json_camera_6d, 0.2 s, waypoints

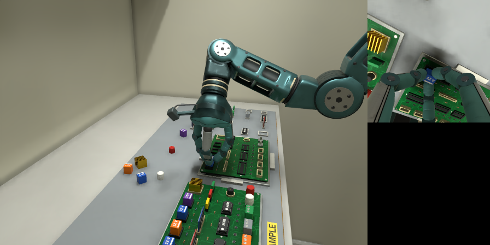R 64 85 673, 0 92 38, 30 -36 88, 12, tips 0 -13 151, 13 7 153, -13 7 153. Base. Camera 388, 0 -92 -38
{"arm": {"position": [0.064, 0.085, 0.673], "rotation": [-0.954, -0.117, 0.277, 0.300, -0.362, 0.883], "gripper": 0.012, "thumb": [0.000, -0.013, 0.151], "index": [0.013, 0.007, 0.153], "middle": [-0.013, 0.007, 0.153]}, "base": [0.000, 0.000, 0.000]}

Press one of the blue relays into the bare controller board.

{"arm": {"position": [0.064, 0.086, 0.673], "rotation": [-0.954, -0.117, 0.277, 0.301, -0.362, 0.883], "gripper": 0.000, "thumb": [0.000, -0.003, 0.146], "index": [-0.012, -0.001, 0.139], "middle": [0.012, -0.001, 0.139]}, "base": [0.000, 0.000, 0.000]}
